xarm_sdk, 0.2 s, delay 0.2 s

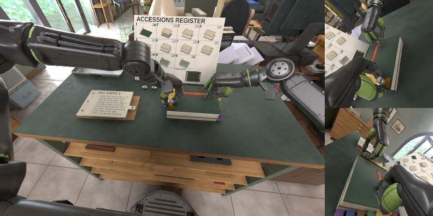R 497 -129 68, 7 35 -93, 19 92 36, 0, tips 21 44 80, 17 52 126, 6 44 75, -10 40 66, -20 34 61. L 439 20 81, 0 1 -100, -67 75 1, 27, tips 15 -26 125, 24 -68 125, 6 -68 126, -10 -39 64, -22 -39 58. Base. Head 7 49. Camera 98 10 433, 65 8 -75, 12 -99 0
right.set_servo_cartesian([497.0, -128.9, 68.3, 159.2, 0.1, 168.4])
right.set_gripper_position(0)
right.move_thumb(21.1, 44.1, 80.2)
right.move_index(16.5, 51.7, 125.6)
right.move_middle(5.9, 43.6, 74.6)
right.move_ring(-10.3, 39.9, 65.9)
right.move_little(-20.5, 34.3, 60.8)
left.set_servo_cartesian([439.3, 19.6, 80.6, 179.6, 0.5, -138.2])
left.set_gripper_position(243)
left.move_thumb(14.9, -25.5, 124.7)
left.move_index(23.8, -67.7, 124.8)
left.move_middle(6.3, -68.2, 125.7)
left.move_ring(-9.6, -39.3, 63.7)
left.move_little(-21.7, -39.1, 58.1)
base.move(0.0, 0.0, 0.0)
head.move(6.9, 48.8)

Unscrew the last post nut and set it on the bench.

right.set_servo_cartesian([496.2, -130.1, 56.8, 160.2, -0.2, 168.6])
right.move_thumb(21.0, 43.9, 79.9)
right.move_index(17.0, 47.8, 124.8)
right.move_middle(5.8, 43.1, 74.0)
right.move_ring(-10.1, 40.1, 66.3)
right.move_little(-20.2, 34.2, 60.8)
left.set_servo_cartesian([441.7, 20.2, 81.4, 179.8, -0.2, -173.0])
left.set_gripper_position(242)
left.move_thumb(15.2, -25.5, 124.8)
left.move_middle(6.3, -68.1, 125.7)
left.move_ring(-9.6, -39.9, 64.8)
left.move_little(-21.6, -39.3, 58.4)
base.move(0.0, -0.1, 0.0)
